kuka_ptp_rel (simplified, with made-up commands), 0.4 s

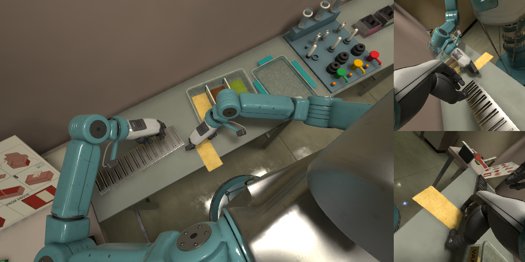R joints 42 0 -64 86 50 -68 -31, 351 134 2, 0 0 -100, -8 100 0, 36, tips 15 12 111, 15 82 112, 6 43 74. L joints 34 65 -29 113 99 -76 -54, 389 274 133, 0 0 -100, -7 100 0, 14, tips 15 -32 124, 21 -62 125, 4 -61 125. Torso joints 311. Base. Camera 134 204 786, 32 -9 -94, -40 -91 -5

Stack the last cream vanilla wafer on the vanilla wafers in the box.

R: PTP_REL {A1 -0.16, A2 0.10, A3 -0.09, A4 0.34, A5 -0.18, A6 -0.03, A7 0.21}
R: GRIP(27.7)
R: SET_thumb({thumb_x 0.7, thumb_y 4.6, thumb_z -4.6})
R: SET_index({index_x 0.3, index_y -4.5, index_z -4.2})
L: PTP_REL {A1 -0.04, A2 0.05, A3 0.02, A4 0.12, A5 -0.01, A6 0.05, A7 0.06}
L: GRIP(14.4)
